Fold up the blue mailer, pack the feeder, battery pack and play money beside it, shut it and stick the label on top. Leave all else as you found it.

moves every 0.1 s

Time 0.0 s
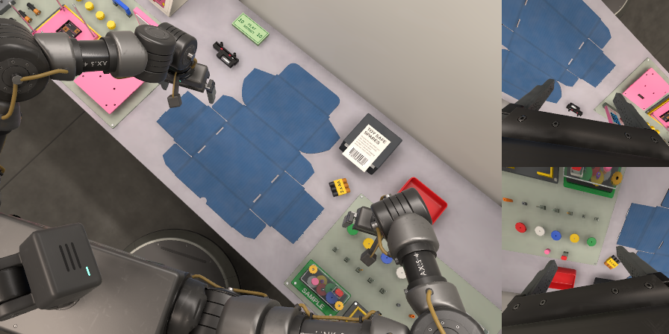C575 R573767282500600500405500531110e572668227 L465751365500600500405500531110e411653335

hold
R500498500 L500498500
R500495500e500495500 L500495500e500495500
R500490500e500490500 L500490500e500490500
R499484500e500484500 L499485500e500484501
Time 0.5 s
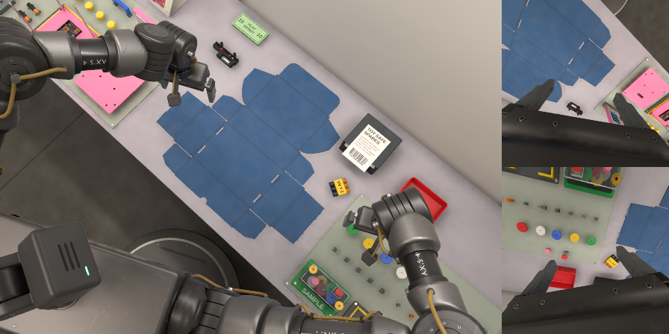C575 R573765282500600500405500531110e572666227 L465749365500600500405500531110e411651335

R499480500e500480500 L499480500e500480500
R500475500e499476499 L499475500e500476499
R500472499e498474498 L500471500e499475498
R500473499e499476499 L500474500e499476499
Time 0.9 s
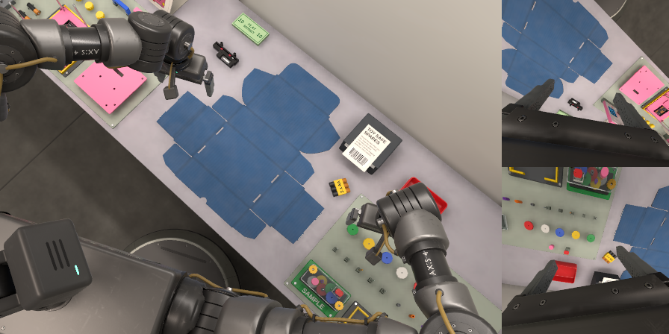C575 R573755282500600500405500531110e572656227 L465739365500600500405500531110e410642334

R499477500e500477500 L500477500e500477500
R500478501e500478500 L499478499e500478500
R500478501e500478500 L500478500e500478500
R500477500e500478500 L500478500e500478500
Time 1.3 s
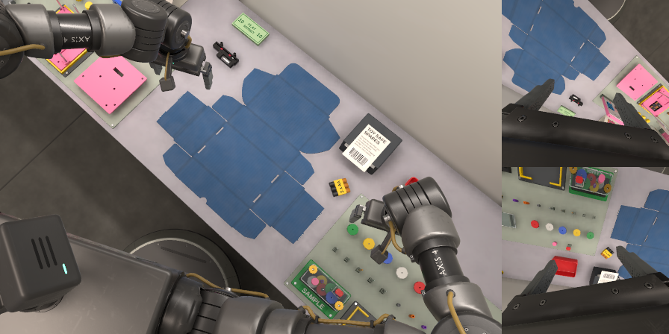C575 R573746282500600500405500531110e572647227 L465729365500600500405500531110e410633334

R499478499e501478500 L500479500e501478501
R499478499e500478500 L499478500e500477501
R500477500e500477500 L499477500e500477500
R500478500e500478500 L500477500e500477500
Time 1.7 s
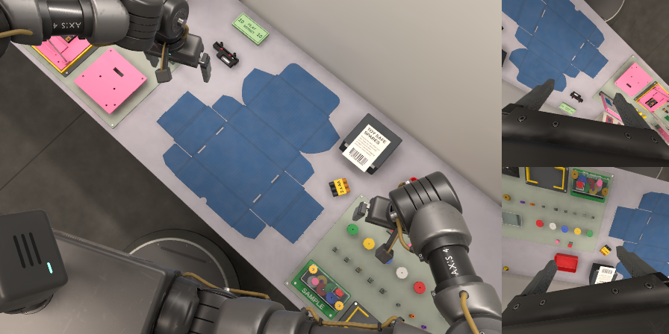C575 R573737282500600500405500531110e572638227 L465720365500600500405500531110e410623334

R500477500e500477500 L500477500e500478500
R499477500e500477500 L500477500e500477500
R500476500e500477500 L500477500e500477500
R500477500e500477500 L499477500e500477500
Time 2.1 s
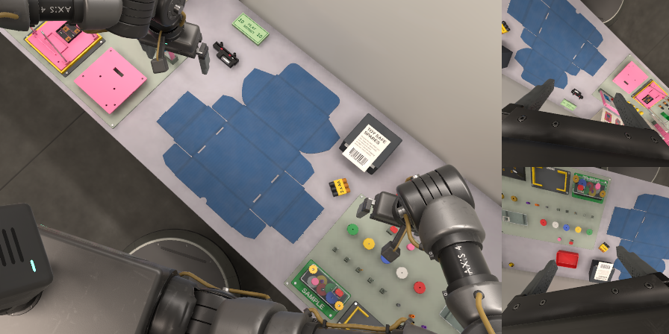C575 R573727282500600500405500531110e572629227 L465711365500600500405500531110e410614334

R500478500e500478500 L499478500e500478500
R499479500e500479501 L500479500e500479500
R499479500e500479500 L500479500e500479500
R500479500e500479500 L500479499e500478500
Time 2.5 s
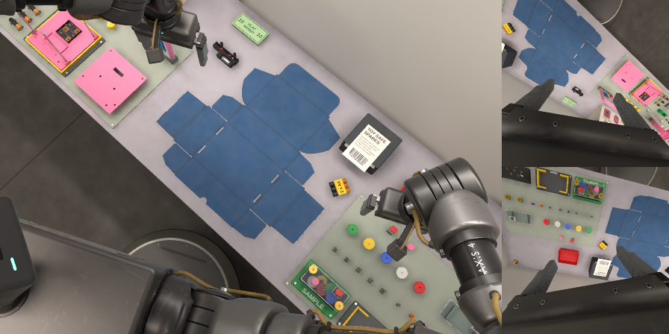C575 R573719282500600500405500531110e572620227 L465702365500600500405500531110e410606334

R500478500e500478500 L499479499e500478500
R500478500e500478500 L500478500e500478500
R500479500e501479501 L500479500e500479501
R500483500e502481502 L500483500e501481502
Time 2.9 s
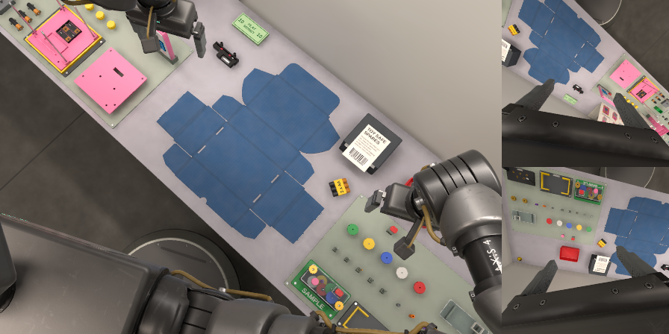C575 R573710282500600500405500531110e572611227 L465694365500600500405500531110e410597334

R499489500e502487502 L499489500e501486502
R499495500e501493501
hold
L500499500
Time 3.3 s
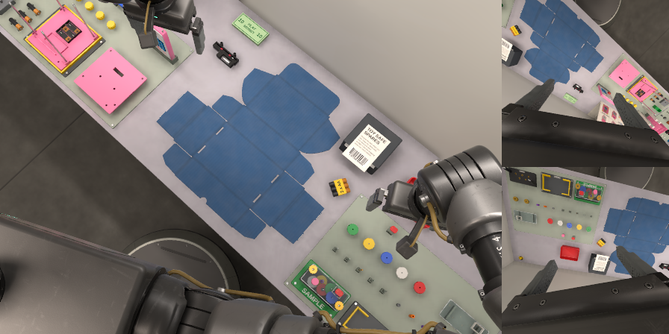C575 R573707282500600500405500531110e572608228 L465691365500600500405500531110e411593335

hold
hold
hold
R500499500 B500500498
B500500488
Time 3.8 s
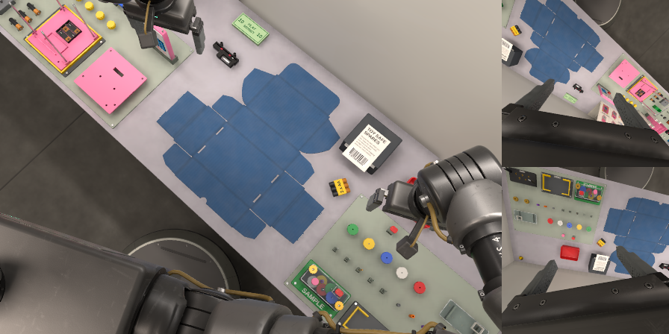C575 R573707282500600500405500531110e572608227 L465691365500600500405500531110e411593335

B500500471
R501500498 L502499499 B500500454
R502500496 B500500441
B500500433
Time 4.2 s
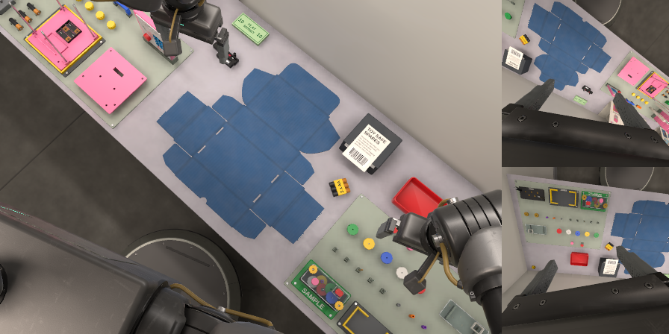C575 R577707264500600500409500542110e570608209 L480691360500600500409500542110e422593335

L501499497 B500500431
B500500434
L498500501 B500500443
B500500458
